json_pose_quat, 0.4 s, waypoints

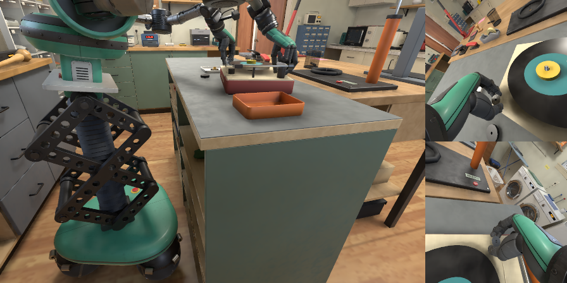R 620 -271 931, -1 0 -100, 55 -84 0, 21, tips 15 28 125, 24 62 126, 7 67 126, -10 40 66, -21 39 60. L 538 -27 936, -1 1 -100, -92 -40 0, 16, tips 14 -30 124, 23 -59 125, 5 -63 125, -10 -43 55, -22 -42 50. Base. Camera 18 -861 1057, 42 78 -47, 88 -47 1
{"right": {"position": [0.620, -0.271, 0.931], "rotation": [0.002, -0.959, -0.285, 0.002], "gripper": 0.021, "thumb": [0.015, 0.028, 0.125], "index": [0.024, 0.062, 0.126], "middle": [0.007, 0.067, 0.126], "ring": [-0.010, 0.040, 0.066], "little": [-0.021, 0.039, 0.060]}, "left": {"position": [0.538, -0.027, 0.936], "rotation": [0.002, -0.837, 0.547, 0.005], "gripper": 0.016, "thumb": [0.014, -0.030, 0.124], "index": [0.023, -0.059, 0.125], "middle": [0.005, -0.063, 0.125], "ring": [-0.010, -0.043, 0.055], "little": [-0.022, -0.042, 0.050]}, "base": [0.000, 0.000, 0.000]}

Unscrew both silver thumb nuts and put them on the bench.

{"right": {"position": [0.619, -0.271, 0.930], "rotation": [0.004, -0.910, -0.416, 0.004], "gripper": 0.002, "thumb": [0.017, 0.050, 0.118], "index": [0.022, 0.051, 0.122], "middle": [0.005, 0.054, 0.121], "ring": [-0.010, 0.040, 0.063], "little": [-0.021, 0.039, 0.057]}, "left": {"position": [0.537, -0.027, 0.936], "gripper": 0.001, "thumb": [0.017, -0.054, 0.115], "index": [0.021, -0.046, 0.120], "middle": [0.005, -0.049, 0.119], "ring": [-0.011, -0.044, 0.055]}}
